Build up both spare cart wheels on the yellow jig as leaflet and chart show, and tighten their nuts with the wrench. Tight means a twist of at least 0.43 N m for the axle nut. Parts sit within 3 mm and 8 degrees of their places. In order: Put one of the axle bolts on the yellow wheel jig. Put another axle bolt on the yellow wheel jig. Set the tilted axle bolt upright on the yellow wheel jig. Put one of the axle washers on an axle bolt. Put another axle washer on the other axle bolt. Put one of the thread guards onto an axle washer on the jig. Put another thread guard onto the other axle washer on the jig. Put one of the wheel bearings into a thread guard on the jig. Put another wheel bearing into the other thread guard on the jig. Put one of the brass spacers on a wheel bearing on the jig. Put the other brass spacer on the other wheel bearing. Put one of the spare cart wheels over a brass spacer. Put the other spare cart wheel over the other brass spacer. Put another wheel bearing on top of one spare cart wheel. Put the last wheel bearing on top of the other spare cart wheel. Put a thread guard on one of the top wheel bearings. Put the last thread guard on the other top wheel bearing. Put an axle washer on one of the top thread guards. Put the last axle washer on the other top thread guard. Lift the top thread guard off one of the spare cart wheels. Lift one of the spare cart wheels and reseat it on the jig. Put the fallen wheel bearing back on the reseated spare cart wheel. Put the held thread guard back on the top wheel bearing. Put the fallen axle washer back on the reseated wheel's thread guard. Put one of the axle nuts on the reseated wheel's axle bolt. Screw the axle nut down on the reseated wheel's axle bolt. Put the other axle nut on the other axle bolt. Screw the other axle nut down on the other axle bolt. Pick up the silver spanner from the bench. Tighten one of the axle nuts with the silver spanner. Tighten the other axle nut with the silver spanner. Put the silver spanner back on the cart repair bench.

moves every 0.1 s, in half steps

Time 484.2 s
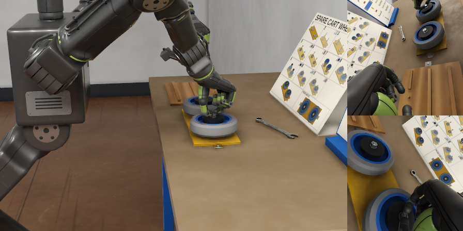C518 R522618600500600501574499567002t517534606i518558608m507545562r490543556l478542551e486527522 L512601707499600500443500582012t517472606i517434608m506456574r491460566l479461559e428564740

R498500499500538500500
R498500499500566500500
R497500498500592500500e533514550
R497500498500606500500
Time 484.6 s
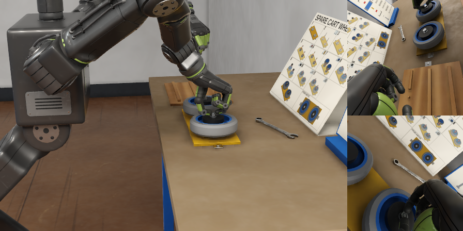C518 R522618600500600501597499526002t517534606i518558608m507545562r490543556l478542551e490530528 L512601707499600499443500582012t517472606i517434608m506456574r491460566l479461559e428564740

R497500498500608500500
R496500499500610500500
R496500499499610502500e537540578
R494502498499610502500e540558563
